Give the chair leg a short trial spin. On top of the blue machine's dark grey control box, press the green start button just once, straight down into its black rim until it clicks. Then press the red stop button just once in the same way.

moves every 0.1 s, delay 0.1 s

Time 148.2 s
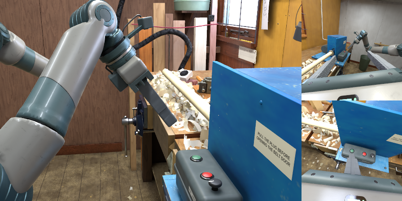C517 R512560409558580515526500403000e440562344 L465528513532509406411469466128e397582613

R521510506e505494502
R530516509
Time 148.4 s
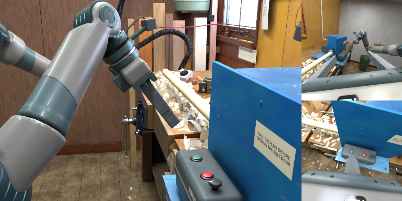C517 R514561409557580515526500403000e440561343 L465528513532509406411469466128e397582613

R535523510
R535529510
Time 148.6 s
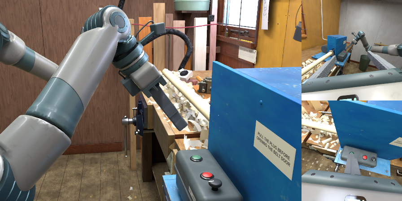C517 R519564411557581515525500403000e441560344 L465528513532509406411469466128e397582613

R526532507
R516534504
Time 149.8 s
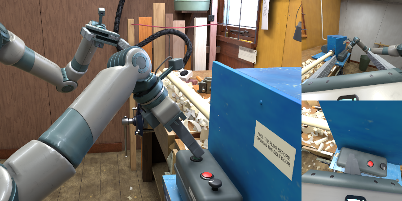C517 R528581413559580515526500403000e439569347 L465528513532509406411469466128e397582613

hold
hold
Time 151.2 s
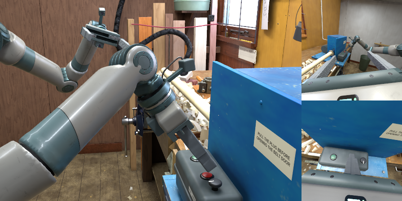C517 R531579393559580509514500401000e434564339 L465528513532510406411469466128e397582613

R498511500
hold
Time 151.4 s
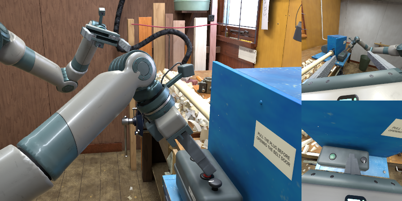C517 R531581393560580508513500401000e432565339 L465527513532509406411469466128e397582613

hold
hold
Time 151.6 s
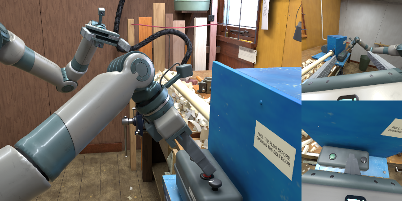C517 R531581393561579508513500401000e432566338 L465527513532509406411469466128e397582613

hold
hold
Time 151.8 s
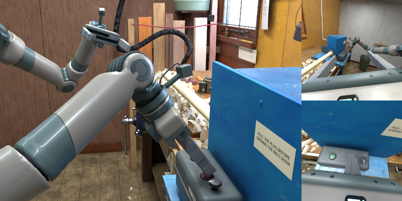C517 R531581393561579508513500401000e432566338 L465528513532509406411469466128e397582613

R499497500
R498485500500500502513
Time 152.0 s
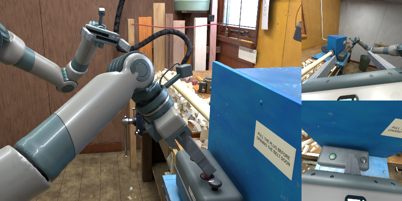C517 R531581393561579508513500401000e432566338 L465528513532509406411469466128e397582613

R495469500
R490456500500500500540
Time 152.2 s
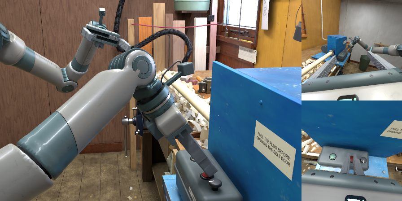C517 R531580393559580508513500401013e433565339 L466528513532509406411469466128e397582613

R481448498500500500540
R472447497500500500540
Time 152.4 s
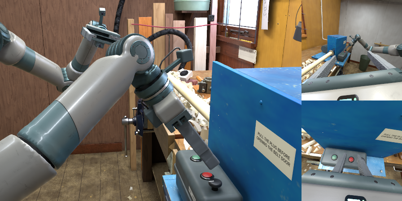C517 R530572393560580508513500401053e434562339 L466528513532509406411469466128e397582613

R463450495500500500540e500479491
R459455494500500500540e494476486
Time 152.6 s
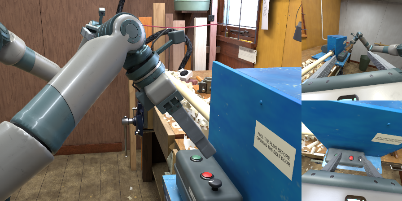C517 R525563392560580508513500401092e435558337 L465527513532509406411469466128e397582613

R463466495500500500535e490474483
R470475496e490476484
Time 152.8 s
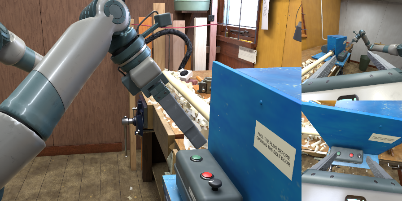C517 R520558391560580508513500401120e434555335 L465528513532509406411469466128e397582613

R481487498
R490494499
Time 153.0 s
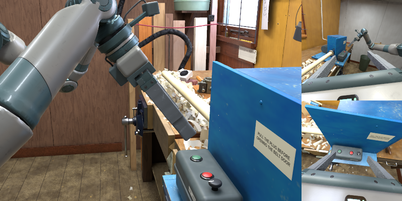C517 R514552390560580508513500401128e432550332 L465527513532509406411469466128e397582613

hold
hold
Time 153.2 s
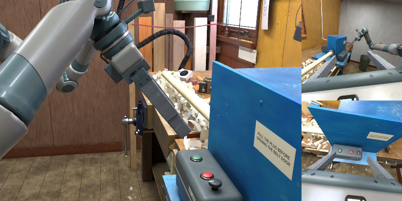C517 R513552390560580508513500401128e431549331 L465528513532509406411469466128e397582613

hold
hold
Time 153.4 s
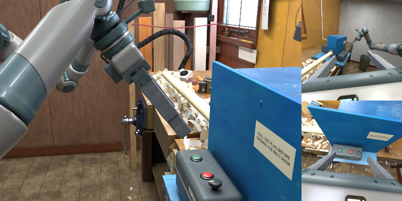C517 R513552390560580508513500401128e431549331 L465528513532509406411469466128e397582613

hold
hold
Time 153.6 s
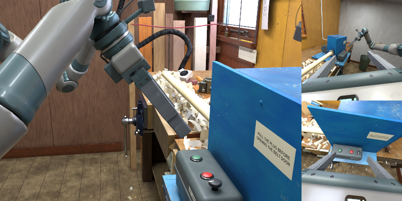C517 R512552390560580508513500401128e431548331 L465528513532509406411469466128e397582613

hold
hold
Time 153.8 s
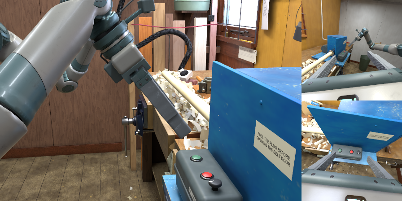C517 R513552390560580508513500401128e431548331 L465528513532509406411469466128e397582613

hold
hold
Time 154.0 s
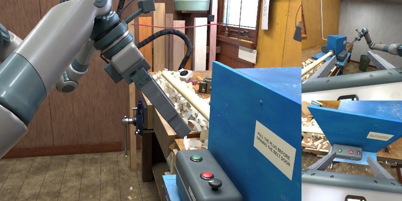C517 R513552390560580508513500401128e431548331 L465528513532509406411469466128e397582613

done
